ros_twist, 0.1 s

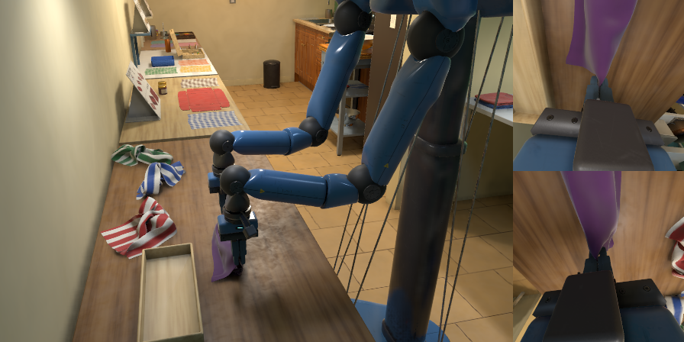R 514 -91 870, 1 0 -100, 100 -1 1, 6. L 515 164 870, 0 0 -100, -100 0 0, 6. Base. Camera 647 1065 1540, -18 -89 -42, -98 21 -2

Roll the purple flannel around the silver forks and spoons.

right_twist: {linear: {x: 0.003, y: -0.004, z: 0.008}, angular: {x: 0.00, y: 0.00, z: 0.00}}
right_gripper: {position: 0.004}
left_twist: {linear: {x: 0.001, y: 0.000, z: 0.008}, angular: {x: 0.00, y: 0.00, z: 0.00}}
left_gripper: {position: 0.006}
cmd_vel: {linear: {x: 0.000, y: 0.000}, angular: {z: 0.00}}
